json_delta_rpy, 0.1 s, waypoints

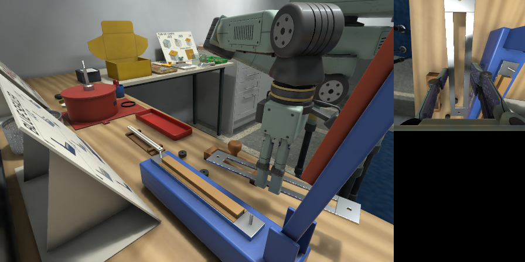R 656 109 903, 0 -1 -100, 97 23 0, 48. Base. Camera 979 268 1161, -57 -69 -46, -77 64 0

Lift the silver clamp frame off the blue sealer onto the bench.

{"arm": {"position": {"x": -10.1, "y": 8.7, "z": -50.0}, "rotation": {"roll": 0.5, "pitch": 0.1, "yaw": -0.3}, "grip": 0.37}, "base": {"forward": 0.0, "left": 0.5, "turn_left": 0.0}}
